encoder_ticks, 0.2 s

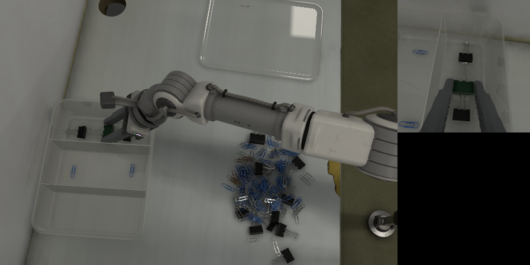R joints -86 88 -37 21 -123 -40 -30, 139 834 27, -2 61 -79, 100 4 0, 31. Torso joints 231. Camera -196 608 932, 36 4 -93, 11 -99 0
1070,3048,1629,2293,644,1590,1708,31,231

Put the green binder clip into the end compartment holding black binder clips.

1072,3056,1628,2283,643,1591,1712,22,231
